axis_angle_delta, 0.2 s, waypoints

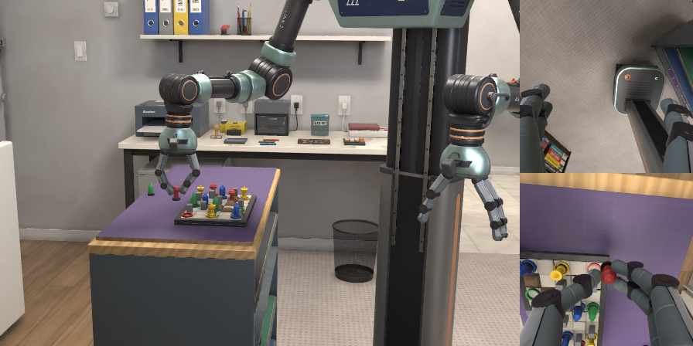R 412 -361 103, 3 -2 -100, 69 -72 4, 10, tips 0 -14 145, 12 14 147, -12 14 147. L 302 300 128, 0 0 -100, 0 -100 0, 126, tips 0 75 145, 12 -74 147, -12 -74 147. Base. Camera 1390 787 464, -73 -66 -21, -67 74 1

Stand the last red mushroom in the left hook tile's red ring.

right position: -3.2 -0.1 -2.4; rotation: 0.04 0.26 0.96 1.7; gripper: 0.0; thumb: 0.0 0.5 -0.2; index: 0.0 -0.2 -0.1; middle: 0.0 -0.3 -0.1
left position: 0.0 0.0 0.0
base: 0.0 0.0 0.0
